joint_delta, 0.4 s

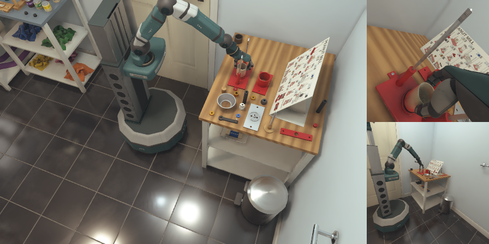R joints -7 27 103 13 -1, 647 84 844, -1 -1 -100, 99 13 -1, 49, tips 15 13 125, 24 78 125, 7 78 126. Torso joints 486. Base. Camera 694 -1070 2125, -19 48 -86, 96 28 -6

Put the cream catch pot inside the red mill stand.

R499512500488497485t500503500i500499500m500498500
